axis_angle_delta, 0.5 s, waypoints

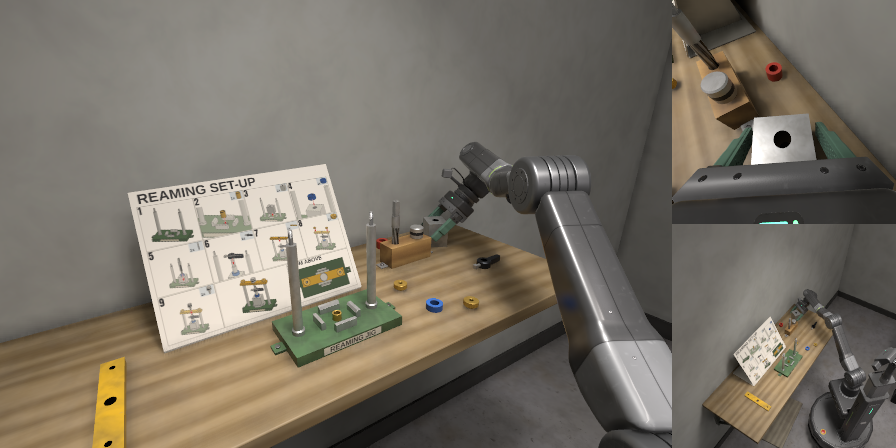R 727 285 40, -21 66 -72, 95 31 0, 88. Base. Camera -289 275 435, 90 26 -35, 26 -96 -4

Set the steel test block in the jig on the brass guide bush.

position: -0.1 0.0 0.0; rotation: -0.34 -0.61 -0.71 0.1; gripper: 5.4
base: 0.0 0.0 0.0
